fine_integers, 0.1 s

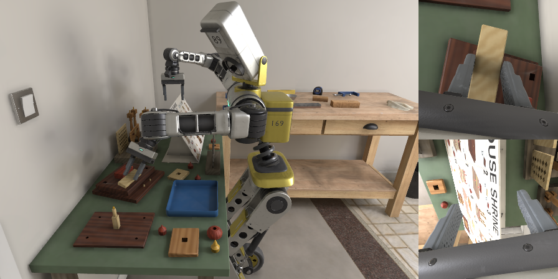R 373 -291 310, 0 -1 -100, 99 12 0, 74. L 497 114 98, 41 48 -78, 91 -29 30, 35. Base. Camera 169 1018 633, 2 -92 -39, -100 -2 0
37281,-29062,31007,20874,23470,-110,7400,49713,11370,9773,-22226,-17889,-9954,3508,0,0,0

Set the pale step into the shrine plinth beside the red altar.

37273,-29061,31012,20872,23468,-102,7400,46296,7029,9322,-22030,-18410,-10659,2510,-19,0,1
